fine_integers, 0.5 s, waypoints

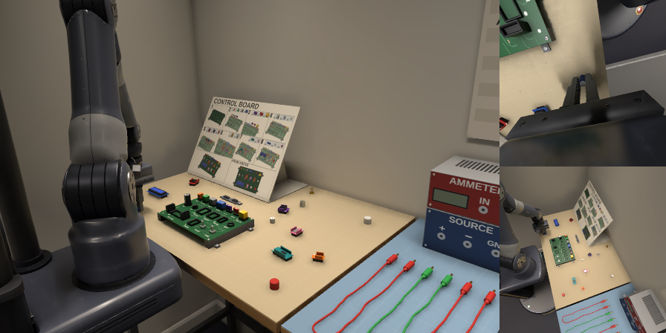R 246 262 872, 0 0 -100, -100 -3 0, 13. Base. Camera -193 -690 1315, 65 69 -32, 72 -69 -4
24555,26201,87231,22483,-21893,-25,1271,0,0,0

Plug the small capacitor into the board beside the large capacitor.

24620,26156,88900,22903,-21443,-19,27,-15,-10,-1
